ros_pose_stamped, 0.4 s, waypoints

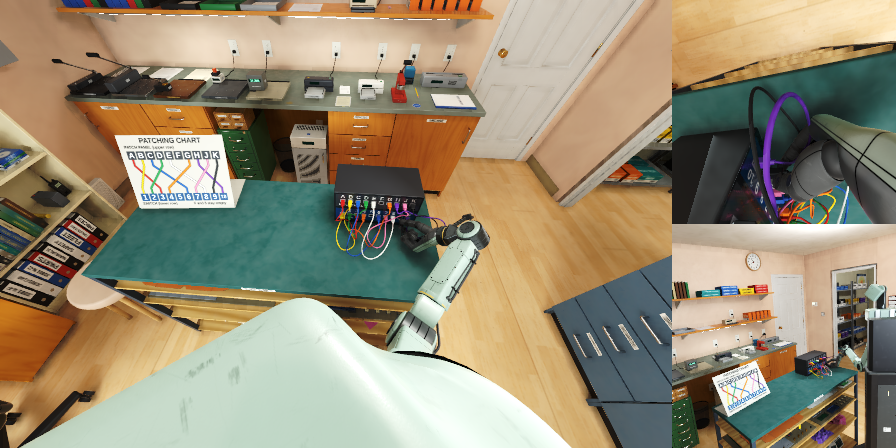R 567 388 916, -16 98 -14, -15 -16 -97, 0, tips 19 45 149, 21 69 151, 8 54 76, -13 52 67. Base. Head 59 52. Camera 69 65 1606, 32 53 -79, 86 -51 0
pose: {position: {x: 0.5672, y: 0.3883, z: 0.9158}, orientation: {x: -0.755, y: 0.007, z: 0.109, w: 0.646}}
gripper: {position: 0.0000}
thumb: {thumb_x: 0.0192, thumb_y: 0.0446, thumb_z: 0.1488}
index: {index_x: 0.0214, index_y: 0.0694, index_z: 0.1506}
middle: {middle_x: 0.0084, middle_y: 0.0540, middle_z: 0.0760}
ring: {ring_x: -0.0133, ring_y: 0.0521, ring_z: 0.0671}
base: {forward: 0.0000, left: 0.0000, turn_left: 0.000}
head: {pan: 1.030, tilt: 0.907}

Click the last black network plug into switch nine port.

pose: {position: {x: 0.5720, y: 0.3941, z: 0.9165}, orientation: {x: -0.754, y: 0.006, z: 0.107, w: 0.648}}
gripper: {position: 0.0002}
thumb: {thumb_x: 0.0213, thumb_y: 0.0665, thumb_z: 0.1408}
index: {index_x: 0.0251, index_y: 0.0476, index_z: 0.1419}
middle: {middle_x: 0.0083, middle_y: 0.0539, middle_z: 0.0759}
ring: {ring_x: -0.0133, ring_y: 0.0522, ring_z: 0.0671}
